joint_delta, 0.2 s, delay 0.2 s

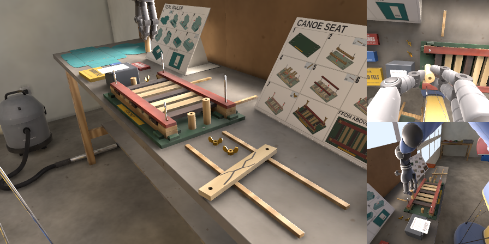R joints 133 -3 -126 93 -49 41 -83, 730 173 1036, -1 0 -100, 0 -100 0, 7, tips 0 -16 176, 15 14 178, -15 14 178. Torso joints 593. Base. Camera 256 -957 1244, 42 80 -43, 86 -50 -8

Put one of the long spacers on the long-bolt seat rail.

R493470470442492526459493t500517492i500485494m500486495 B500500500
